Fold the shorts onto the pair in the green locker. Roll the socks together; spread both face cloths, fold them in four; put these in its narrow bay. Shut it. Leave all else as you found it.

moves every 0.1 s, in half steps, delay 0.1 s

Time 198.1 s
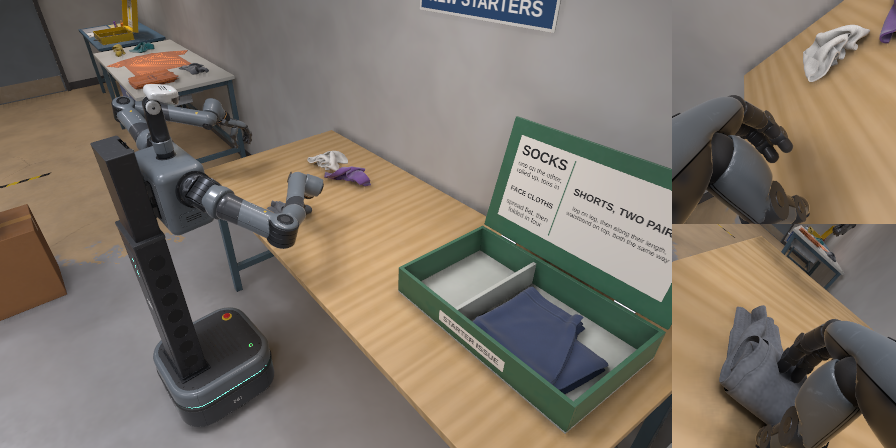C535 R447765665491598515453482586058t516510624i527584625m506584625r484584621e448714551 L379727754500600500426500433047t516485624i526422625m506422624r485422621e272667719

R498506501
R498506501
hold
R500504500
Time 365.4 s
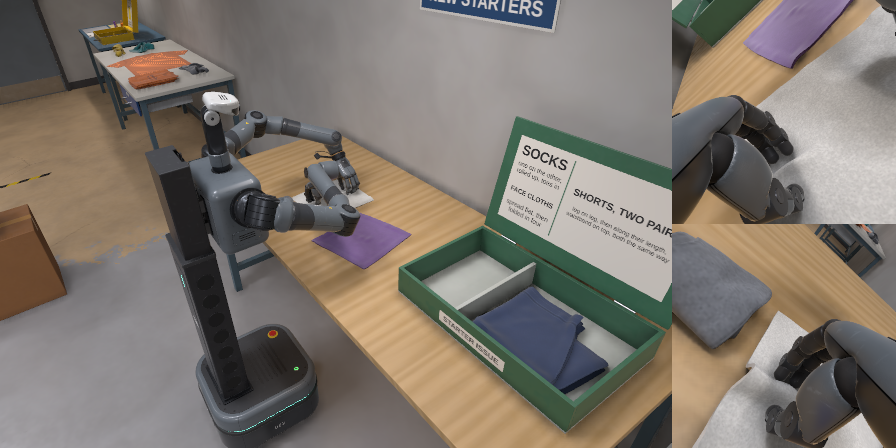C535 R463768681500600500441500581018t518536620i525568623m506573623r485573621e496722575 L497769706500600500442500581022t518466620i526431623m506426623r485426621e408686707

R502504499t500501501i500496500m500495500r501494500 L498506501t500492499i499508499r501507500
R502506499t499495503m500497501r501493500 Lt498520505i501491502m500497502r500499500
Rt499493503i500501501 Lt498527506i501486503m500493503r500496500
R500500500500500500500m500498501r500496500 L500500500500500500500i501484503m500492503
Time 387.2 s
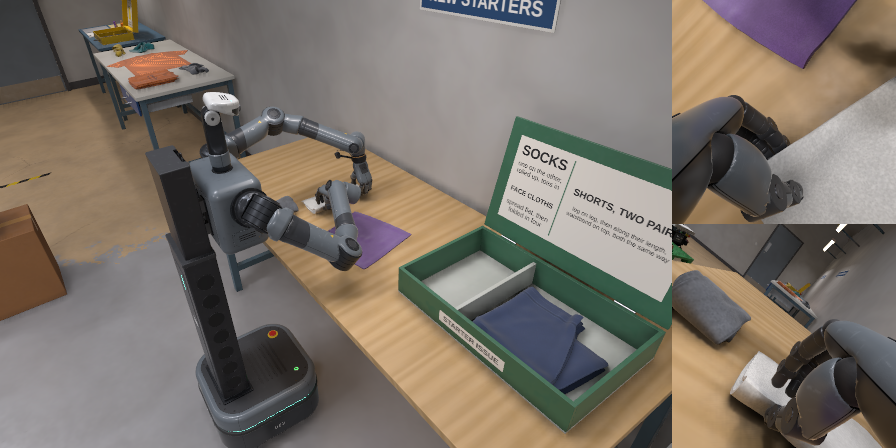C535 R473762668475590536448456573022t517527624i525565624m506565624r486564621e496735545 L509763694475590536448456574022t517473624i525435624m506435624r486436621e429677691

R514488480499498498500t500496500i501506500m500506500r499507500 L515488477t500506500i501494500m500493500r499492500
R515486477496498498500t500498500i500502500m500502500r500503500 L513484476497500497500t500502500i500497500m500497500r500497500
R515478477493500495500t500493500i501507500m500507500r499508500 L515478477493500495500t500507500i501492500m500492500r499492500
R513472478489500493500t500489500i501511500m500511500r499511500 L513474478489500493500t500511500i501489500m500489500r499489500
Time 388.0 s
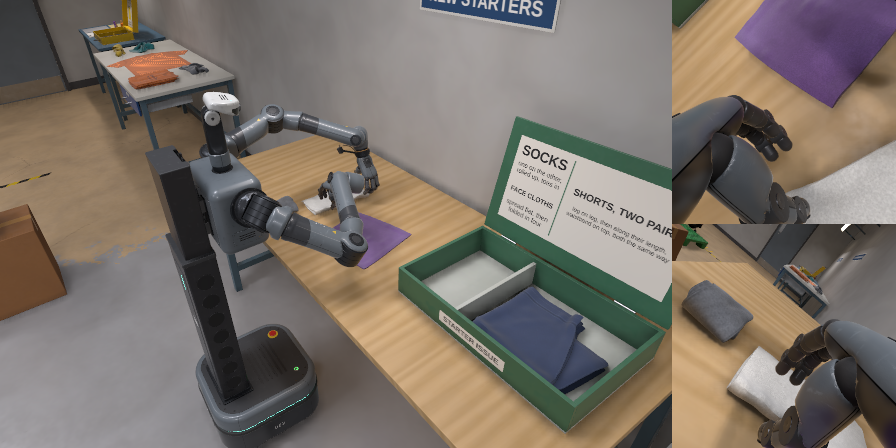C535 R479752658483596524445471578052t517513624i527581625m506581625r484580621e501725541 L516753684483596524445471578051t517487623i527420624m506419624r484419621e428675692

R507480489 L507480489
R502494496 L500494494496500498500
hold
hold
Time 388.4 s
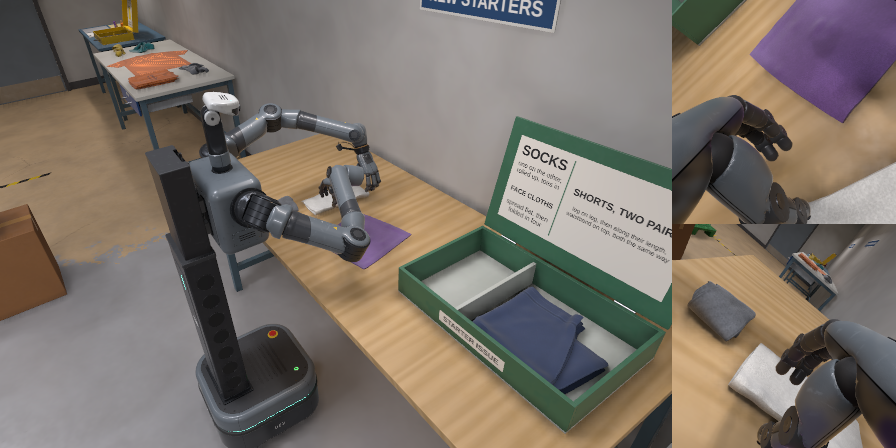C535 R480749657486597520444475579052t517512624i527581625m506581625r484581621e502723541 L517750682486597520444476579052t517487623i527419624m506419624r484419621e427675693

R504498486499498498500 L504498489499498498500
R508496472497498497500 L505494475496496498500e503490495
R512494456495496497500 L508492459495496497500e500486494
R516494445493494495500 L510492450495496497500e502488493
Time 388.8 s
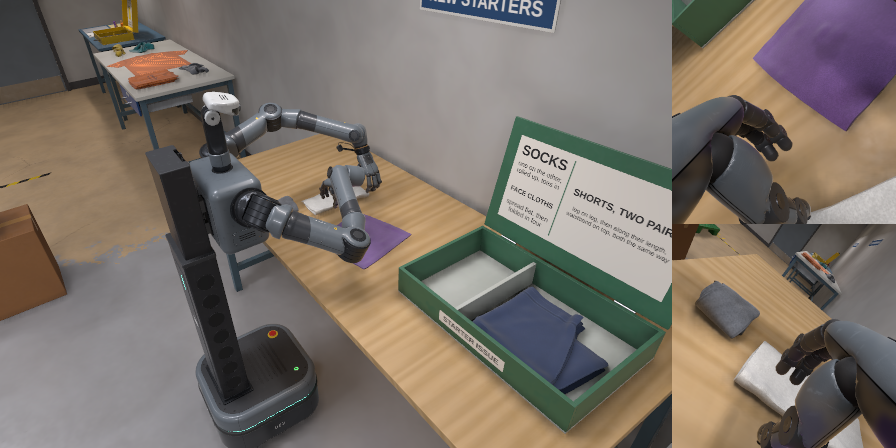C535 R482749651487598518442478579052t517512624i527581625m506581625r484581621e503721537 L518750678487598517442478579052t517487623i527419624m506419624r484419621e427673692

R518496443493494495500 L510494447493494495500
R518496443493496495500 L510496447493494495500
R518498443492496496500e498476457 L509498448493494495500
R516498442492494496500 L509498445492494494500
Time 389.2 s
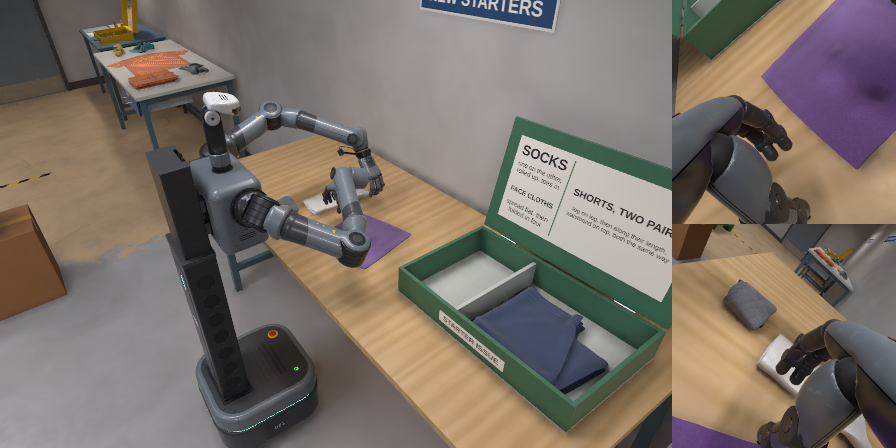C535 R486748639490599513439484578052t517512624i527581625m506581625r484581621e502717528 L520749666489599513438484577052t517487623i527419624m506419624r484419621e428671691

R516498442492494494500 L507498447492494494500
R516500442492494494500 L507498447495494494500
R516502442493494495500 L509502448495494494500e508488488
R516504442495494497500 L507506450495496494500e510490487
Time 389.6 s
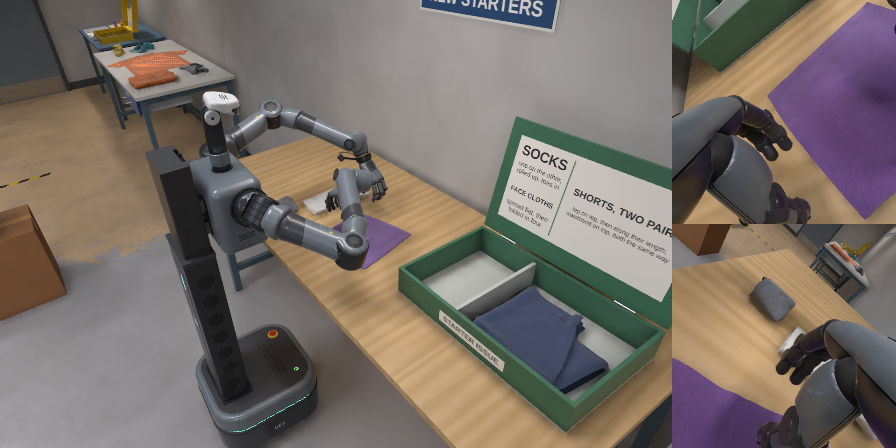C535 R490748626494600508435490575052t517512624i527581625m506581625r484581621e500713518 L522749654493599508434490575052t517487623i527419624m506419624r484419621e429670689

R516510442495494497500 L507508450495496497500e507492486
R516514445495496497500 L507510450495494497500
R514516446495496497500 L506516451496494495500
R513520444493494495500 L504520452496496495500
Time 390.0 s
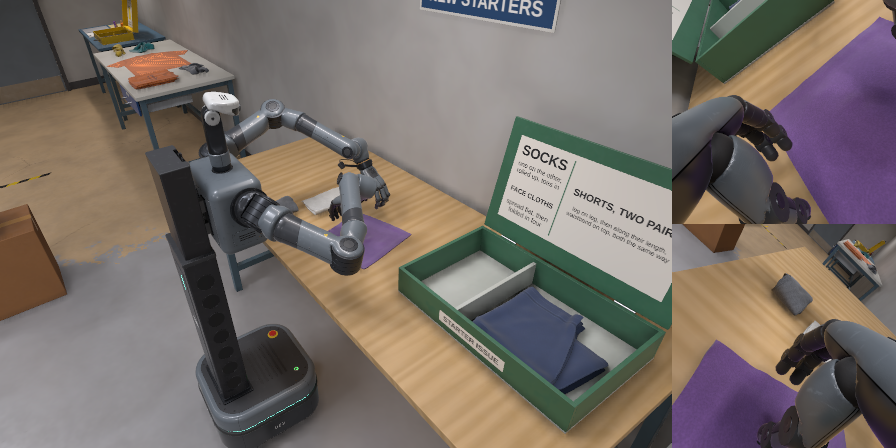C535 R493751614497600504432495573052t517512624i527581625m506581625r484581621e497709509 L523751644496600504431494572052t517487623i527419624m506419624r484419621e432668686

R513522444493494495500 L504520452495496494500
R514522449496496495500 L504522455495496494500
R509518461497496497500 L503518466496496495500
R506512474e493484485 L500512479e510490484
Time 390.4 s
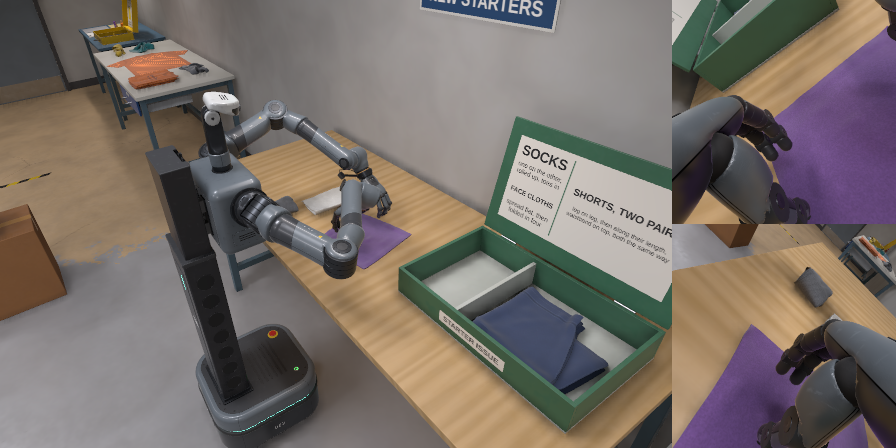C535 R496755603500600501430499571052t517512624i527581625m506581625r484581621e493706502 L524755634499600501429499570052t517487623i527419624m506419624r484419621e434668683

R504508483497498500500 L501508486499498498500e507492486
R502506490 L501504492
hold
hold
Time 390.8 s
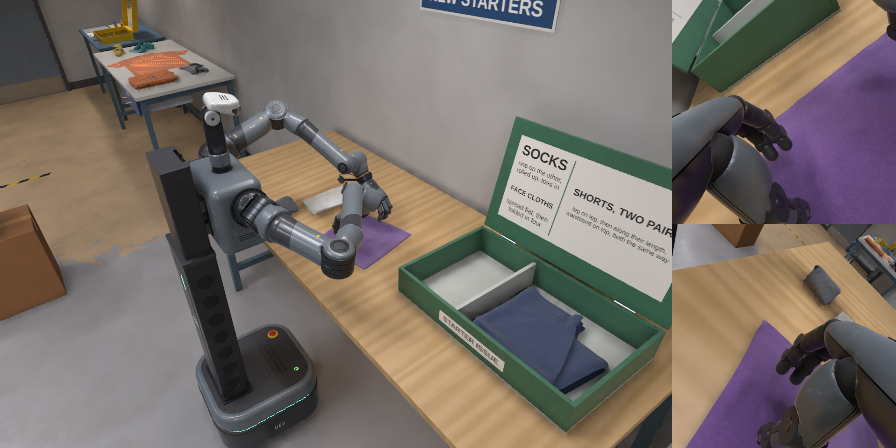C535 R496757600500600500429500570052t517512624i527581625m506581625r484581621e492704501 L524757632500600500428500570052t517487623i527419624m506419624r484419621e435667681

L500500500
R500500500
L500502500
R500506500 L500508500
R500514500 L500516500
R498522501 L500524500
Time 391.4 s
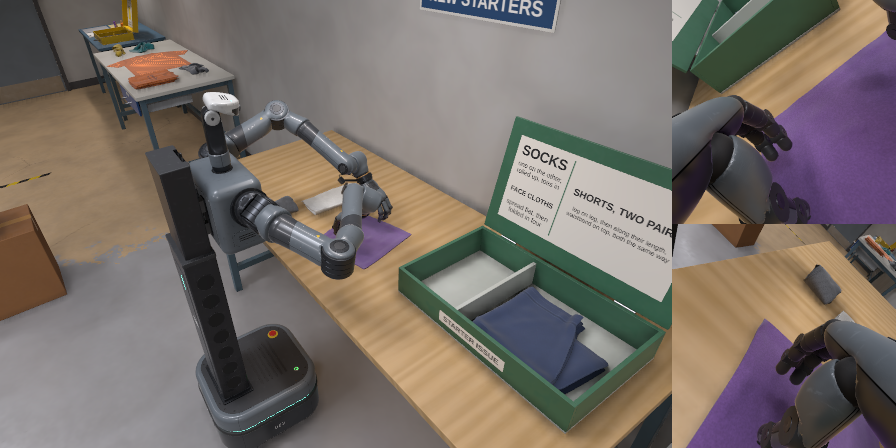C535 R496758600500600500429500570052t517512624i527581625m506581625r484581621e492705501 L524758632500600500428500570052t517487623i527419624m506419624r484419621e436668681

R498528501499500498500 L502530499
R497530500 L500532500
R499530498 L499532498
R500522500 L499524498
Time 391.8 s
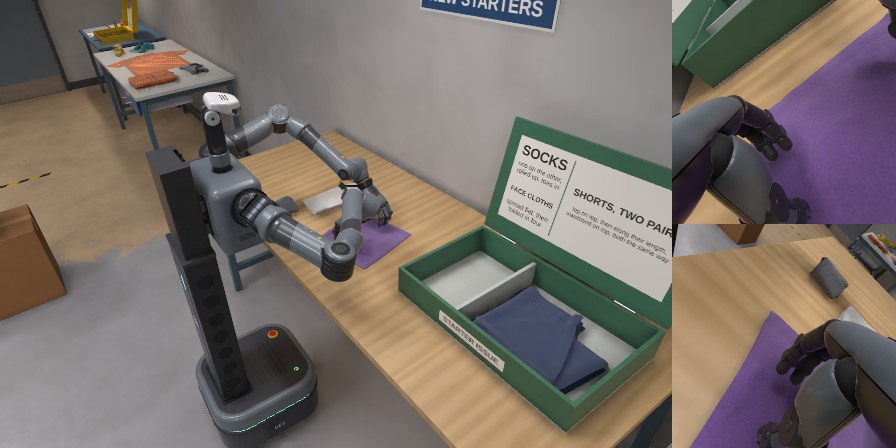C535 R496764600500600499429501570052t517512624i527581625m506581625r484581621e492708501 L524765632500600500428500570052t517487623i527419624m506419624r484419621e437672680

R500514500 L500514500
R498508501 L500508500
R498506501 L500506500
L500502500500502500500
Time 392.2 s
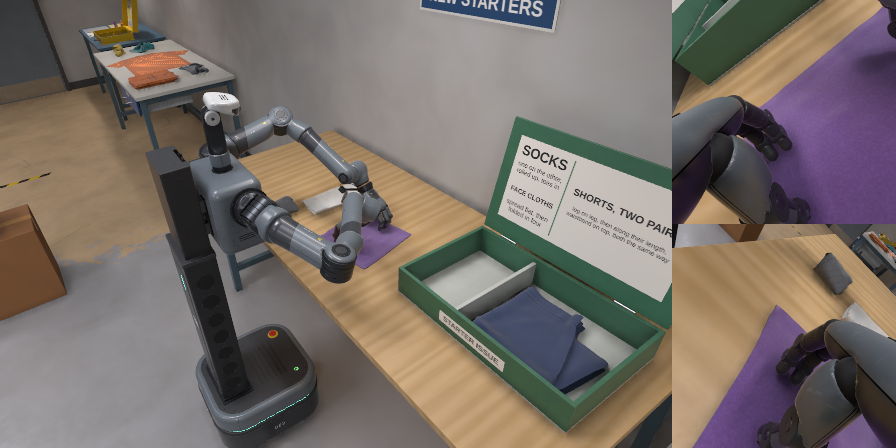C535 R496767601500600499429501570052t517512624i527581625m506581625r484581621e492709502 L524767632500600500428500570052t517487623i527419624m506419624r484419621e438674680

L500500500
hold
hold
R499500498 L500502500
R499502498 L500504500
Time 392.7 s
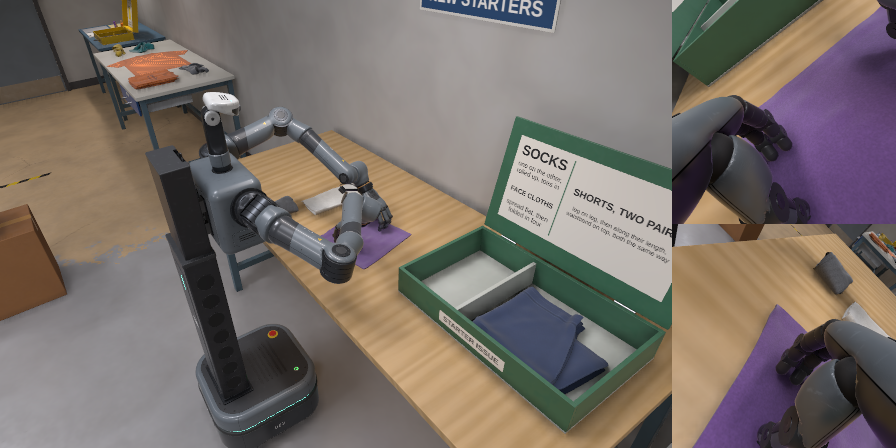C535 R496767600500600499429501570052t517512624i527581625m506581625r484581621e492709501 L525768632500600500429500570052t517487623i527419624m506419624r484419621e438674680

R500504500 L500506500
R500506500 L500506500
R500506500 L498506501
R500506500 L498506501
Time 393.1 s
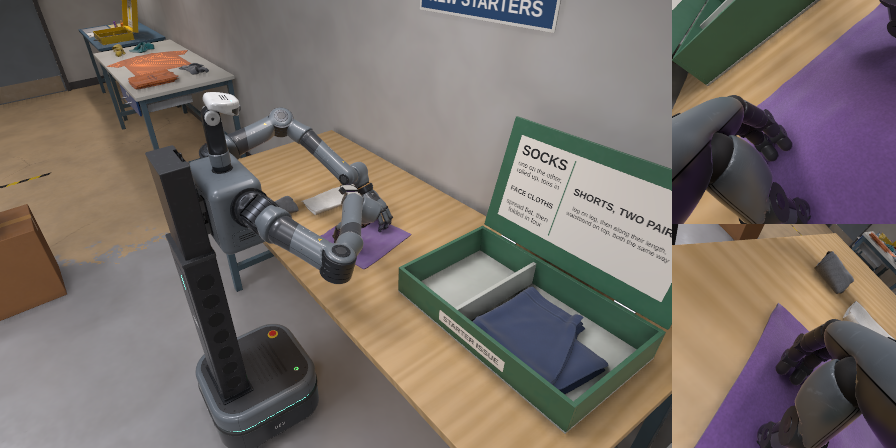C535 R496768600500600500429501570052t517512624i527581625m506581624r484581621e491709501 L525769632500600500429500570052t517487623i527419624m506419624r484419621e438675680

L500506500
R500504500500498500500 L500506500t500501500
R500506500 Li500500501
R500506500500500500500
